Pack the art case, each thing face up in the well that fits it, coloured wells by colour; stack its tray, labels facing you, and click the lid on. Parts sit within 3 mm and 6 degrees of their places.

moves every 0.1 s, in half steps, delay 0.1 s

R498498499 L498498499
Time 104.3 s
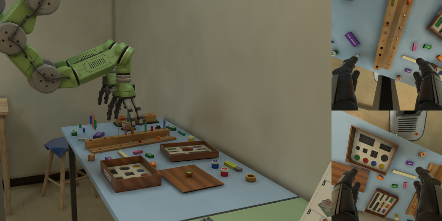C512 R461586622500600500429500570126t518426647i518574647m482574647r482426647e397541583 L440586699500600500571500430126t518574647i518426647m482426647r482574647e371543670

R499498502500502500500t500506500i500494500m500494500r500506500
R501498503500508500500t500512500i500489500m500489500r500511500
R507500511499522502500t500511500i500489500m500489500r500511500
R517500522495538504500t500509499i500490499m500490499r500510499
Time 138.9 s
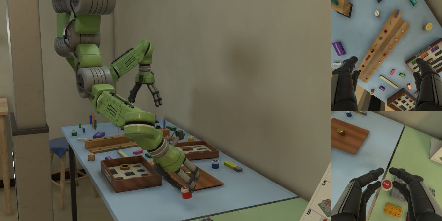C512 R518608519553577536570484430010t518487647i518513647m482520649r482479649e444541560 L477587713500600500591500459126t518574647i518426647m482426647r482574647e425551664

hold
B500502500
B500508500
B500518500
B500528500
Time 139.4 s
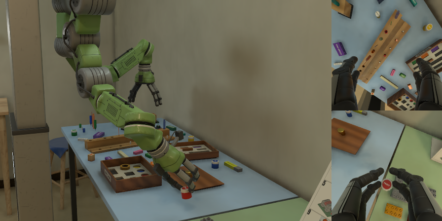C512 R517609522553577536570485430010t518487647i518513647m482520649r482479649e443541563 L476586715500600501591501459126t518574647i518426647m482426647r482574647e423551667

B501537499
B501544499
B500551500
B500556500
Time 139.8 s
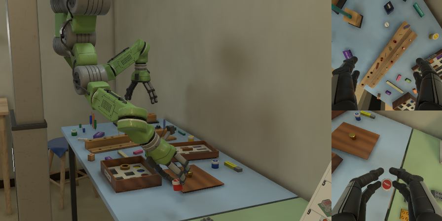C512 R510608540553577536570484430010t518487647i518513647m482520649r482479649e436541580 L469587733500600500591500459126t518574647i518426647m482426647r482574647e416551684

B500560499
B500562499
B500563499
L498500502 B501562500
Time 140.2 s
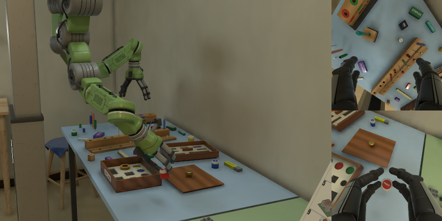C512 R499608563553577535570484430010t518487647i518513647m482520649r482479649e426541604 L459586757500600500591500459126t518574647i518426647m482426647r482574647e406551708

B501561500
B500558500
B500554499
B500547499
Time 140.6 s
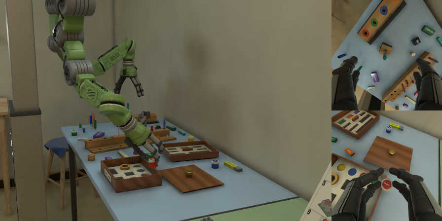C512 R490608587553577535569484430010t518487647i518513647m482520649r482479649e416541627 L450587781500600500591500459126t518574647i518426647m482426647r482574647e397551732

B501540499
B500532500
B500523500
B500513500
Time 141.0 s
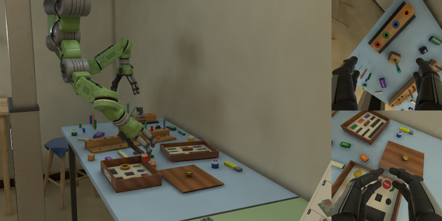C512 R484608601553577535569484430010t518487647i518513647m482520649r482479649e411541641 L444587795500600500591500458126t518574647i518426647m482426647r482574647e392551745

hold
hold
hold
hold
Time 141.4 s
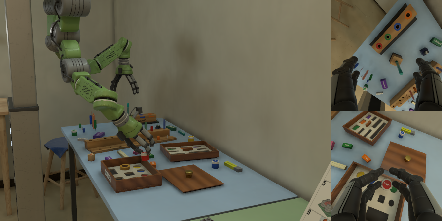C512 R484608601553577535569484430010t518487647i518513647m482520649r482479649e411541642 L444586794500600500591500458126t518574647i518426647m482426647r482574647e391551746

hold
hold
R496508514
R495520519
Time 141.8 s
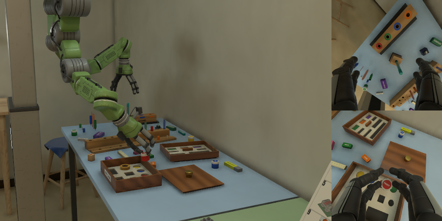C512 R484609602553577535569484430010t518487647i518513647m482520649r482479649e410541642 L444587795500600500591500458126t518574647i518426647m482426647r482574647e391551746

R496524514
R498520502
R498512498
hold
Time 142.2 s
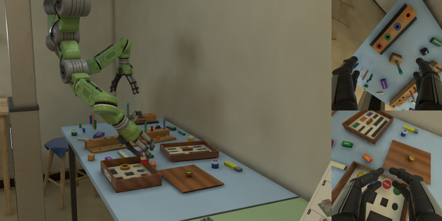C512 R483613604553577535569484430010t518487647i518513647m482520649r482479649e410542643 L444587795500600500591500458126t518574647i518426647m482426647r482574647e391551746

hold
hold
R498502500
R498510498
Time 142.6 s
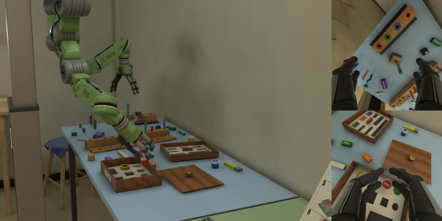C512 R483613604553577535569484430010t518487647i518513647m482520649r482479649e410542643 L444587795500600500591500458126t518574647i518426647m482426647r482574647e391551746

R499522496
R499532494
R497540495
R497540495
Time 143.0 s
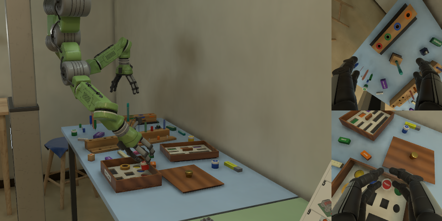C512 R483620603553577536569484430010t518487647i518513647m482520649r482479649e411544641 L444587795500600500591500458126t518574647i518426647m482426647r482574647e391551746

R498528498
R498514500
R496506501
R494502501500498500500
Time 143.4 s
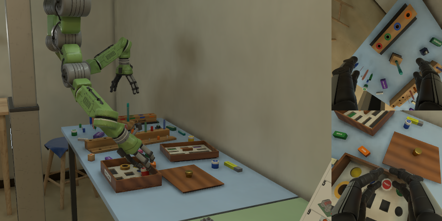C512 R483624603553577535569484430010t518487647i518513647m482520649r482479649e412545640 L444587795500600500591500458126t518574647i518426647m482426647r482574647e391551746

R494502501
R496500499
R498500500501500504500
R502502498503500509500
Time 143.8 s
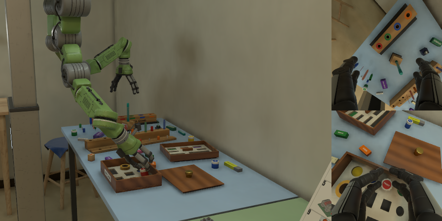C512 R483625603552577536570485430010t518487647i518513647m482520649r482479649e412545640 L444587795500600500591500458126t518574647i518426647m482426647r482574647e391551746

R504502499504500511500
R502502498505500509500
R500502498
R500502498502500502500
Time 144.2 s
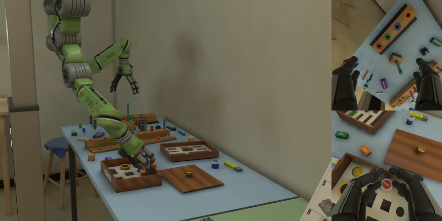C512 R483625603547579538571491430010t518487647i518513647m482520649r482479649e414545637 L444587795500600500591500458126t518574647i518426647m482426647r482574647e391551746

hold
R498500500
Ri500501500m500502500r500498500
Rm500504500r500496500
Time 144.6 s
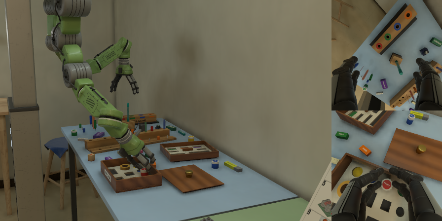C512 R484625603547580538571492430011t518487647i518513647m482521649r482479649e414545637 L444587795500600500591500458126t518574647i518426647m482426647r482574647e391551746

Rm500504500r500495500
Ri500501500r500497500
Rm500499500r500501500
hold
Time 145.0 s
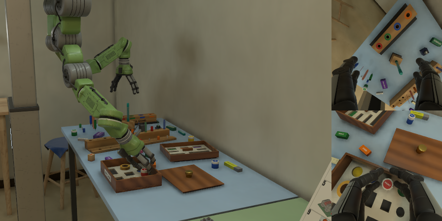C512 R484625603547580538571492430012t518487647i518514647m482524649r482475649e414545637 L444587795500600500591500458126t518574647i518426647m482426647r482574647e391551746

Rm500499499r500501499
hold
Rm500500499
hold
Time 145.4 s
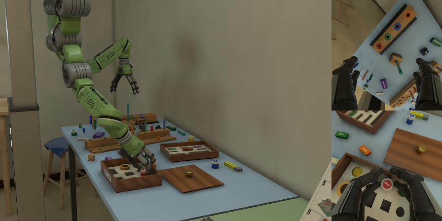C512 R484625603547580538571492430012t518487647i518515647m482523648r482477648e414545637 L444587795500600500591500458126t518574647i518426647m482426647r482574647e391551746

hold
R498492500t500492500i500506500m500498499r500503499
R498482500t500487500i500512500m500503499r500497499
R502466500t500484500i500516500m500508499r500492499
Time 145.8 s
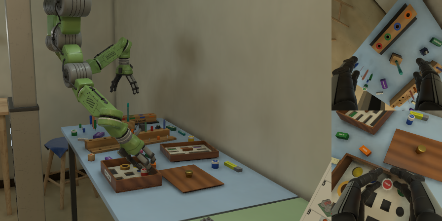C512 R484624603547580538571492430024t518480647i518519647m482523647r482477647e414544637 L444587795500600500591500458126t518574647i518426647m482426647r482574647e391551746

R509456505500502500500
R532466515500504500500
R559482525502506502500
R588492536502510502500
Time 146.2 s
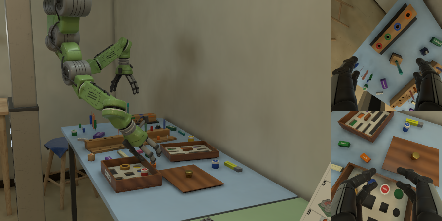C512 R491617606547580537569493428046t518469647i518531647m482531647r482469647e413543638 L444587795500600500591500458126t518574647i518426647m482426647r482574647e391551746

R609496543502512502500
R616500548502512502500
R620498549502512502500
R620498549504514503500
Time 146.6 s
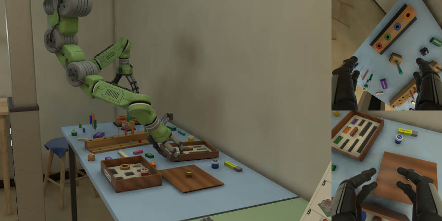C512 R515617616548581534563495422046t518469647i518531647m482531647r482469647e422543633 L444587795500600500591500458126t518574647i518426647m482426647r482574647e391551746

R620496549504514503500
R618498549502514502500
R616496548502512500500
R606496545502512500500
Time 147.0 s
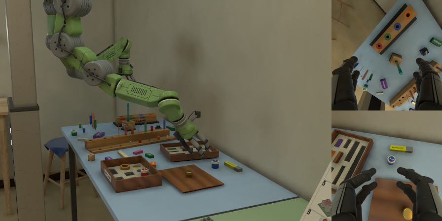C512 R541617627549582531555498417046t518469647i518531647m482531647r482469647e441540630 L444586795500600500591500458126t518574647i518426647m482426647r482574647e391551746

R590496536502510500500
R557498523500508500500
R527496510500504500500
R508496503
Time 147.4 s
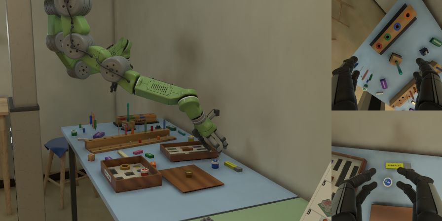C512 R555617632550582529550500414046t518469647i518531647m482531647r482469647e453537630 L444587795500600500591500458126t518574647i518426647m482426647r482574647e391551746

R500498500
hold
R500498500
hold
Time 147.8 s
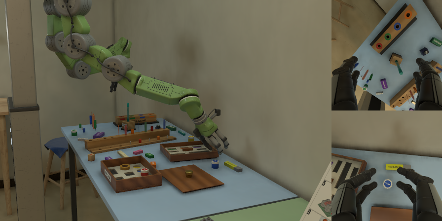C512 R555617632550582529550500414046t518469647i518531647m482531647r482469647e454537630 L444587795500600500591500458126t518574647i518426647m482426647r482574647e391551746

hold
R498508500
R498518498
R498538498
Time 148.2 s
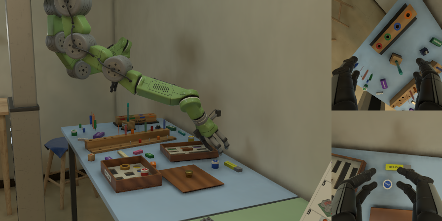C512 R555619632550582529551500414046t518469647i518531647m482531647r482469647e455537630 L444587795500600500591500458126t518574647i518426647m482426647r482574647e391551746

R501550496
R498544498
R498526498
R498512500
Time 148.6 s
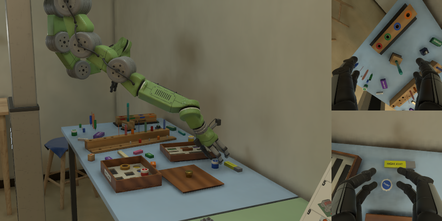C512 R556628632550582529551500414046t518469647i518531647m482531647r482469647e459538629 L444587795500600500591500458126t518574647i518426647m482426647r482574647e391551746

hold
hold
hold
Rt500509500i500491500m500490500r500508500
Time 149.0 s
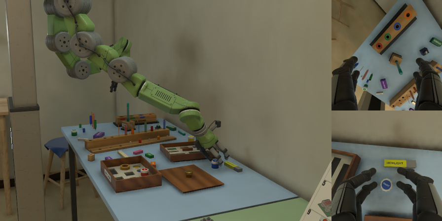C512 R556628632550582529550500414046t518469647i518531647m482531647r482469647e460538628 L444586795500600500591500458126t518574647i518426647m482426647r482574647e391551746

Rt500517500i500491501m500491501r500510501
Rt500516500i500491501m500491501r500510501
Ri500490500m500490500r500510500
Ri500489499m500490499r500510499
